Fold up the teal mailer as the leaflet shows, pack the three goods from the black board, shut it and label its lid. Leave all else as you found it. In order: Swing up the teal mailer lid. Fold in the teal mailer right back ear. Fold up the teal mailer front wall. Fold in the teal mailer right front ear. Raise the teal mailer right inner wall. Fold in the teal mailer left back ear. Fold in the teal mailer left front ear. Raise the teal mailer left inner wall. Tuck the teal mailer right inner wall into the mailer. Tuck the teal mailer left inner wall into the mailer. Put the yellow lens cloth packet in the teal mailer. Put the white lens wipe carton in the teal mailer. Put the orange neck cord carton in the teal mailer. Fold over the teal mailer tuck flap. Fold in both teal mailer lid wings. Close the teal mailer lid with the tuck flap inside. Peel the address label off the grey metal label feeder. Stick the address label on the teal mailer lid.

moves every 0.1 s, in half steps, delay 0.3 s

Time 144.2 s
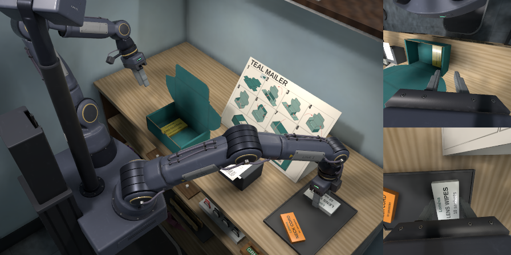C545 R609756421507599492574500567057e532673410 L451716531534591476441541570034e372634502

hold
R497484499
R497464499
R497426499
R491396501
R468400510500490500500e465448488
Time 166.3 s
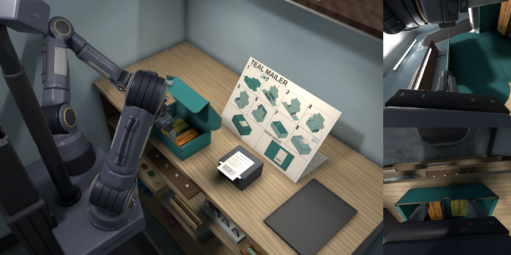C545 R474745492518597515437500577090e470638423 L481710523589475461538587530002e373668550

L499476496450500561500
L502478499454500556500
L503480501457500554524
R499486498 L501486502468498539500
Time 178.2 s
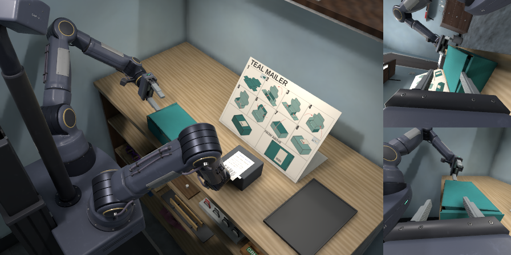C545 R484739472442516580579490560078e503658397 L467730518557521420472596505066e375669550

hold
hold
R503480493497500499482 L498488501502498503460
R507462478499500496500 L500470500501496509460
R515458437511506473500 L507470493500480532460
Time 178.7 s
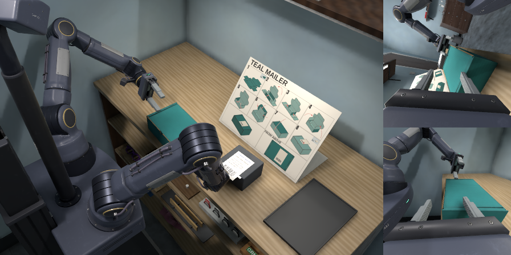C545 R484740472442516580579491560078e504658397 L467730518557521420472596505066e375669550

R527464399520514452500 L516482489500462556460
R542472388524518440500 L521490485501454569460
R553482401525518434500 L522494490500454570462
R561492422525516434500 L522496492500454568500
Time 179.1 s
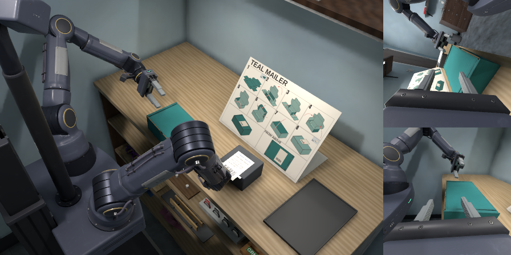C545 R487733463447521582579478557060e492649387 L469726518560531427456590502045e375657541

R566498438525516434500 L520496491500454568500
R571502444525518434500 L520494491501456565500
R570504447525518434500 L518494490500458563500
R570504450525516437500 L518496490500456563500
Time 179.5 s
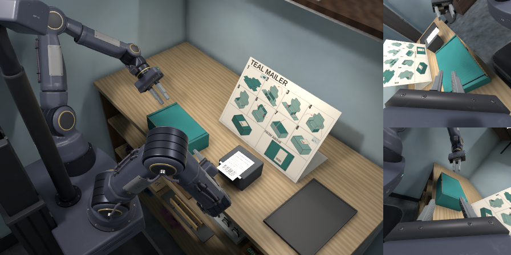C545 R499729443470524592563433538060e484645378 L474725515557564448419556480005e379643524

R569504452523516438500 L519496489500458560500
R551502465518514451500 L514496493500468546500
R525500480509508474500 L505498497501482526500
R505498494503502491500 L497500499
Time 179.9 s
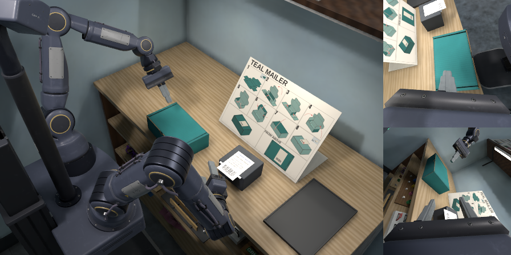C545 R515730431493515599527405517060e489650373 L478724514535586463413515453000e391640517

L497498499498498501500
hold
L499500498500500500500
hold
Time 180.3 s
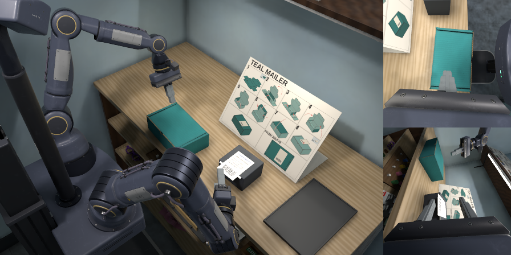C545 R520730427500509600510401509060e490653371 L480724513523592467418500443000e395640515

hold
hold
L496498501
L494500502
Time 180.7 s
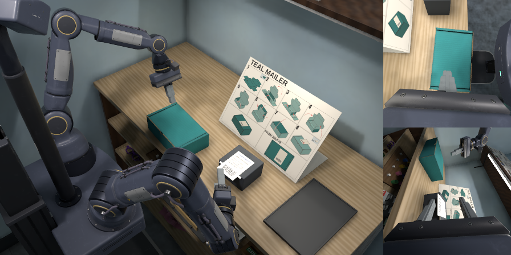C545 R520731427500509600510401509060e490653371 L480724513523591467418500443000e396640515

hold
hold
R510518510500500500470 L498498501
R521536520
R524540525
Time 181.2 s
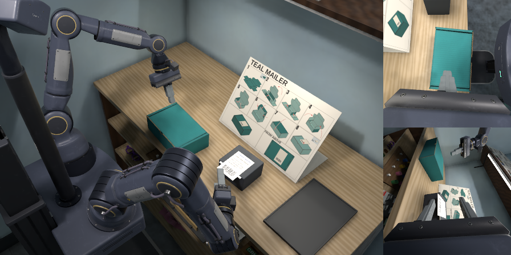C545 R520731428500509600510401509060e490653371 L479724513523591467418500443000e395640515

R527534525500498500500
R530520530
R531508532
R520502522
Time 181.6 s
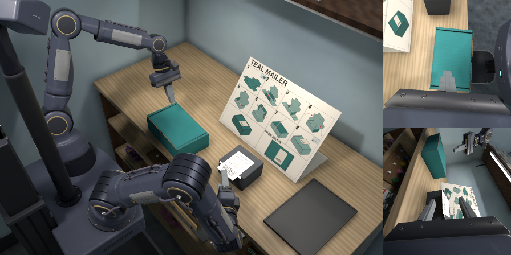C545 R526739432499509600511401509037e499660372 L480724513523591467418500443000e395640515

hold
hold
R497496499500500500470
hold
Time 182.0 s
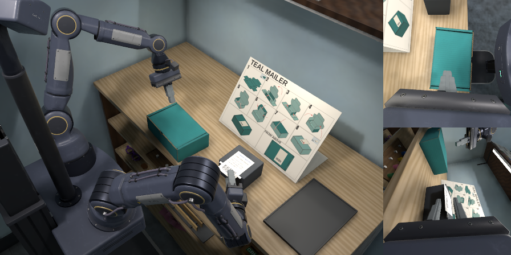C545 R531740437499509600511401509030e502662373 L480724513523591467418500443000e395640515

R497498499
hold
hold
hold
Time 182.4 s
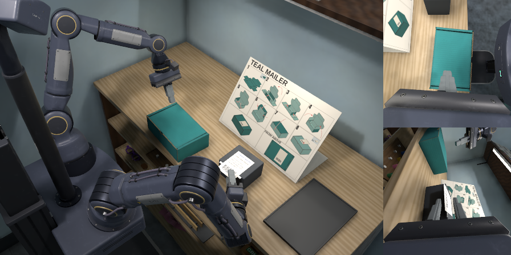C545 R531740437499509600511401509014e501662373 L479724513523591467418500443000e395640515

hold
hold
R497492499504500495500 L515498514
R497480499508500490500 L529498528
R494466502509500489500 L537500536
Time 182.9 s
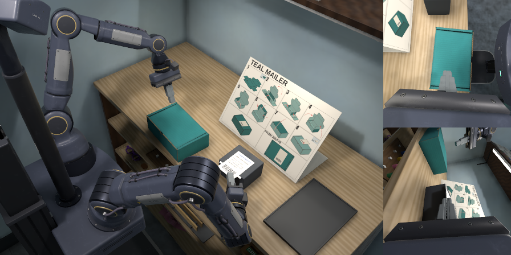C545 R531740437499509600511401509000e501662373 L479724513523591467418500443000e395640515

R483456504508500490500 L534500532
R455456523507500493500 L518498519
R427460545505500494500 L502498506
R419468565504504495500
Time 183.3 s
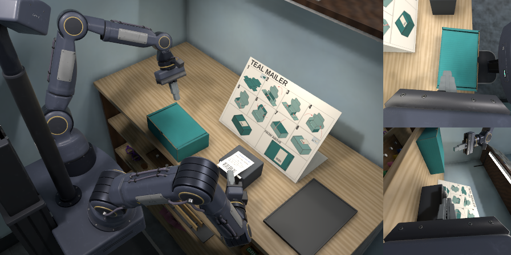C545 R530735437500504600504400504000e499660373 L486724519523591467418500443000e403644518

R426478580503508498500
R437488589502508499500
R442494593500510500500
R444496592500512500500
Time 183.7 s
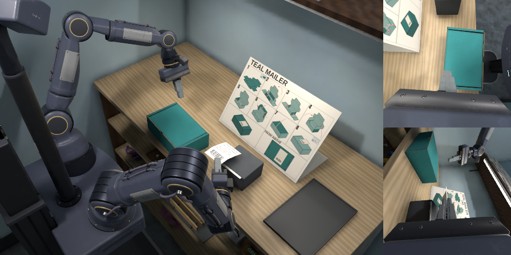C545 R514727451503500600500400500000e493653375 L488724521523591467418500443000e403644518

R442498596500510500500
R441504591500506500500
R437508589500504500500
R438512583
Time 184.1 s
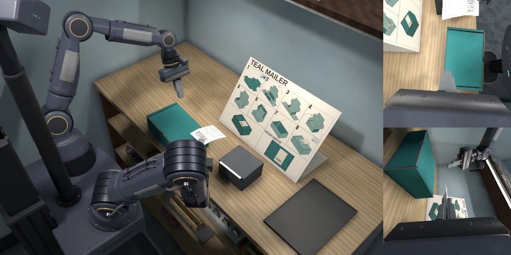C545 R504726469510499599500400499000e498654383 L488724521523591467418500443000e403644518

R443514573
R462510550
R483502524
R495498506500500500500 L499498498
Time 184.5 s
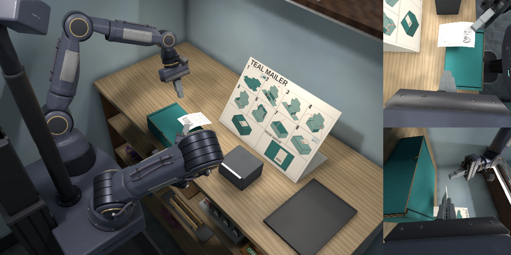C545 R491728488512500599500400500000e507663399 L488724521523591467418500443000e403644518

hold
hold
hold
hold
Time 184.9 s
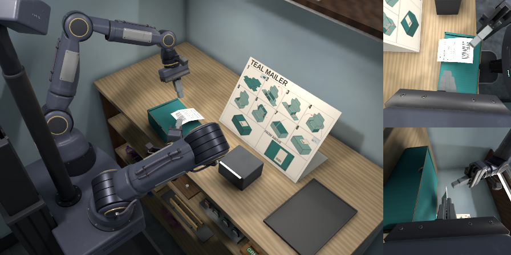C545 R487729493512500599500400500000e508664403 L488724521523591467418500443000e403644518

hold
hold
R500500500
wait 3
B496500500
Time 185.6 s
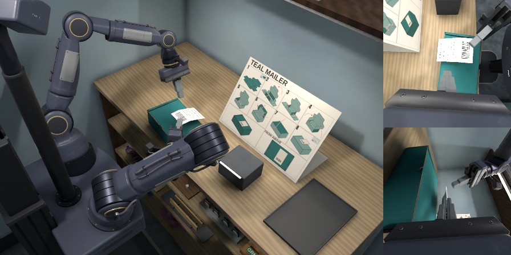C545 R487729493512500599500400500000e508664403 L488724521523591467418500443000e403644518

B485500500
B474500500
B472500500
B483500500
hold
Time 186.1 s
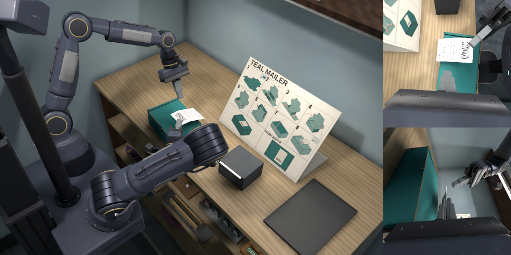C545 R485730491512500599500400500000e504664400 L485724518523591467418500443000e398644515

hold
R500500500
hold
hold
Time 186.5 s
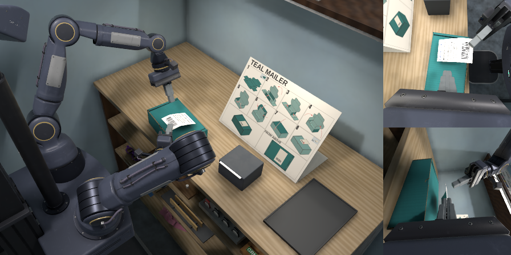C545 R480730487512500599500400500000e501664397 L480724515523591467418500443000e396644512

hold
hold
R491504523500506500500 L513508494500502500500
R487510541500510500500 L525518487
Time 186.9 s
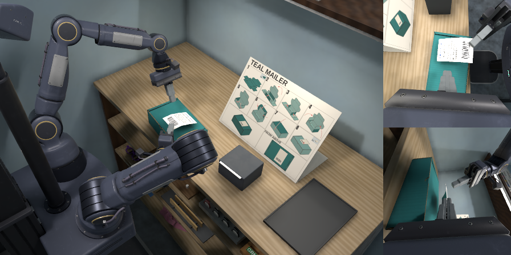C545 R480729487512500599500400500000e500664397 L480724514523591467418500443000e395644512

R490516531 L530524484500502500500
R496520508 L530522484500504500500
R499520498 L530520484
R499518498500502500500 L530520484500504500500
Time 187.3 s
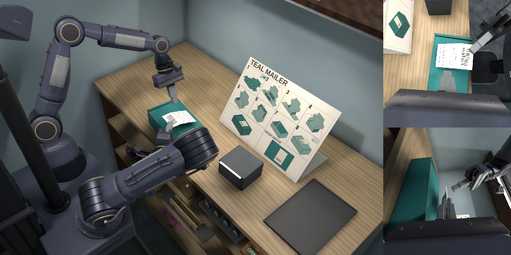C545 R478731492516500599500400500000e503668405 L484727513523591467418500443000e400646512

R497512499 L530520484
L527524486501502497500
R499500498 L516530491501502497500
R497500499500500500514 L505534497
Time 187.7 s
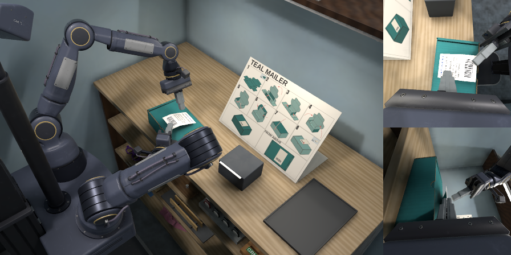C545 R478735493517500598500400500000e505673408 L491731509521591466416499446000e408650512

L498532501
L497522499
R499494498 L497510499
R498496497500498500500
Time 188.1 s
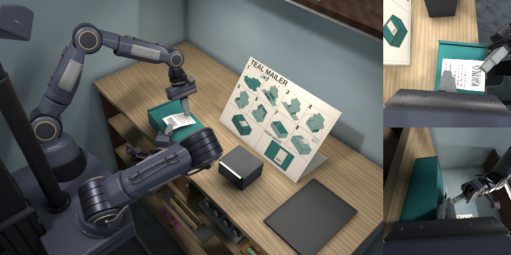C545 R478736493518500598500400500001e505673408 L494738508522591466415500447000e411653513

R497494492500494500500
R496494483500488500500
R493494468502480499500
R496492455500472500500 L496506498
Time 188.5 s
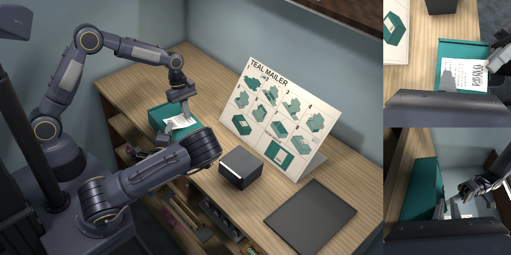C545 R478735492516500599500400500014e504671406 L494740508522591466415501447000e411653514

R512486450500476500500 L496494498
R529480454500484500500 L491484494
R535478456499488498500 L475486485
R535476456499488498500 L463496477
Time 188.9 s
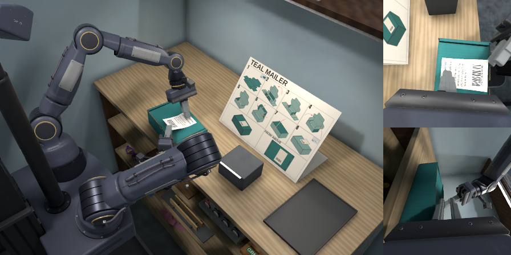C545 R478734485501500600500400500014e502665394 L494740508522591466415501447000e411653513

R537476455500488500500 L470510482
R537476455501490502500 L487518492
R537476455500490500500 L494514499
R537474455502488499500
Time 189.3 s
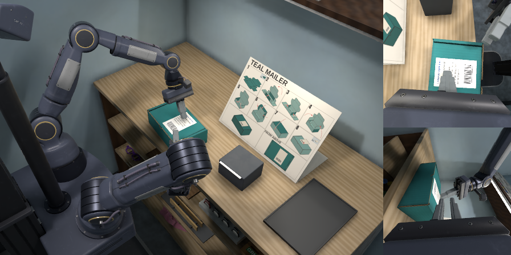C545 R486729475491500600500400500014e494657383 L489738505522591466415501447000e407650512

R537476455502488499500 L494494499
R535478459500490500500 L489484495
R521486474500494500500 L475484485
L463496477
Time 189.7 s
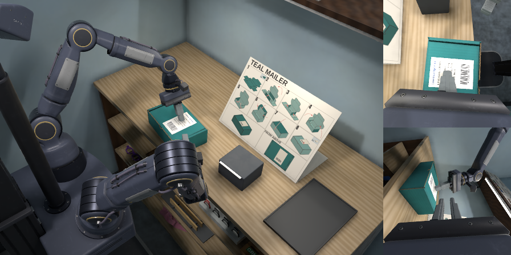C545 R494724465483500599500400500014e488653377 L488740504522591466415501447000e406650512

L470510482
L487518492
R498498501 L497514499
hold
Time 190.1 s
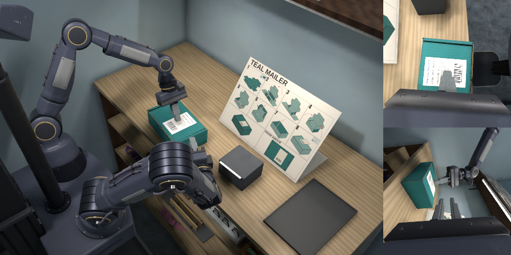C545 R498722460479500598500400500014e487652376 L483738501522591466415501447000e402646511

L496494501
L491484497
L475484485
L461496476
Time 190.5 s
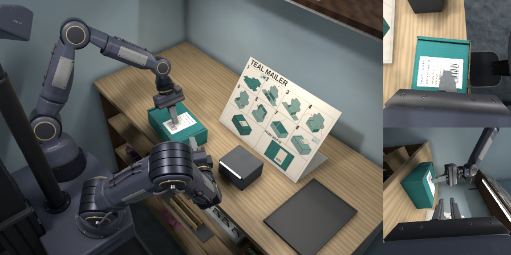C545 R498722460479500598500400500014e487652376 L482740500522591466415500447000e402647511

L468510481
L485518493
L497514499
L498506501
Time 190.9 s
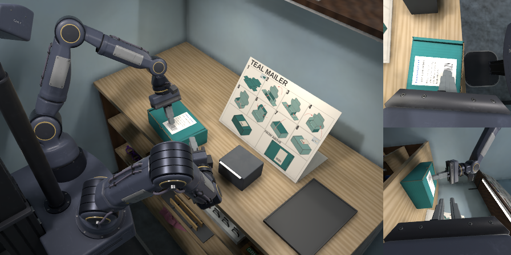C545 R498722460479500598500400500014e487652376 L477739497522591466415500447000e398644509

L497508499
hold
hold
R497498499500500500540 L497486499
R497498499500500500540 L498464504501500502540
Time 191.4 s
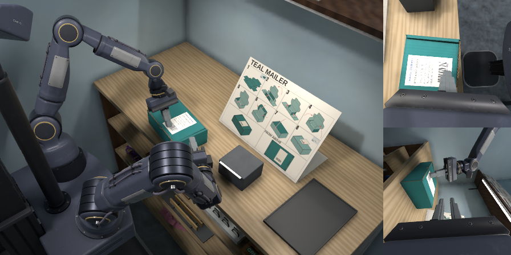C545 R498722460479500598500400500014e487652376 L476740497522591466415501447000e398644510

R497498499500500500540 L497446531500500500540
R497498499500500500540 L492442559500500500540
R498498501500500500537 L488442574500500500540
R497498499 L489444576500500500540
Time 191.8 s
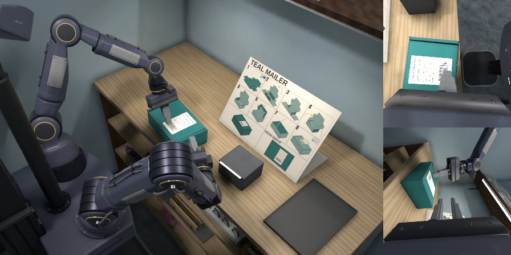C545 R498722460479500598500400500033e487652376 L476734499522591466415500447000e395642509

L490446570500500500540
R497500499 L490452560500500500540
L493470539500500500540
L498486518500500500540
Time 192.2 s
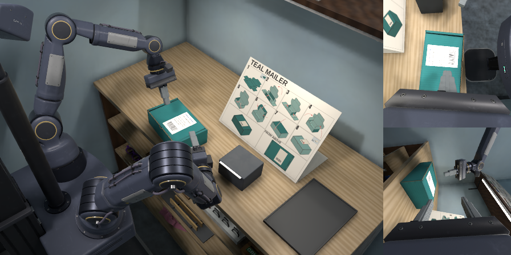C545 R498722460479500598500400500070e487652376 L474722515522591466415500447000e391642511

L499496506500500500540
L498498501500500500535
hold
hold
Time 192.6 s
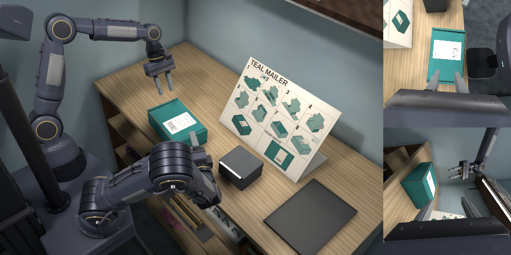C545 R498722460479500598500400500070e487652376 L474717521522591466415500447049e391643512

hold
hold
hold
hold
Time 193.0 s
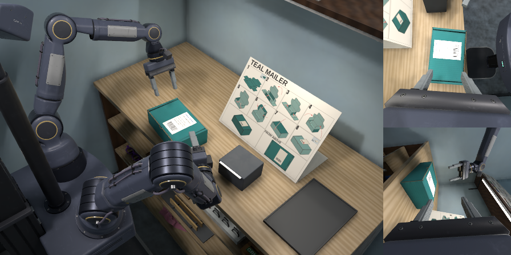C545 R498722460479500598500400500070e487652376 L474717521522591466415500447070e391643512

hold
hold
hold
hold
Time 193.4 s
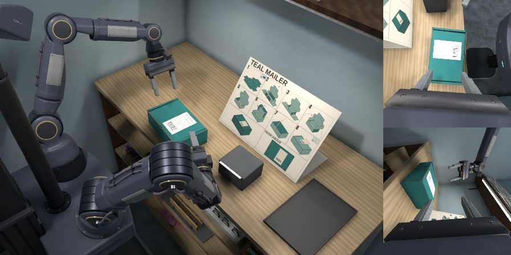C545 R498722460479500598500400500070e487652376 L474718521522591466415500447070e391643512

hold
